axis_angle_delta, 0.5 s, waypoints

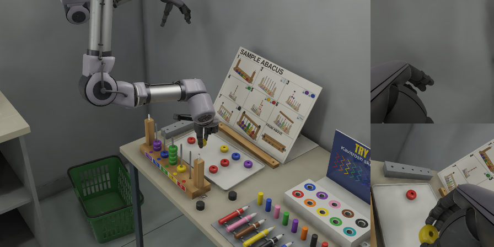R 295 -281 107, 0 -1 -100, 53 85 -1, 26, tips 14 27 124, 22 68 125, 5 68 125, -12 41 58, -27 38 53. L 426 338 290, 0 0 -100, -100 0 0, 96, tips 15 12 123, 26 -105 124, 5 -106 125, -16 -106 122, -40 -102 103. Base. Camera -230 -1516 1073, 29 78 -55, 93 -35 0

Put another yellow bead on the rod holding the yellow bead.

right position: -7.3 -3.3 6.3; rotation: 0.04 -0.03 -1.00 9.7; gripper: 1.1; thumb: 0.1 1.0 -0.2; index: 0.0 -0.5 -0.1; middle: 0.0 -0.5 -0.2; ring: 0.0 0.1 -0.1; little: 0.0 0.1 -0.1
left position: 0.0 0.0 0.0; rotation: 0.92 -0.29 0.26 0.1
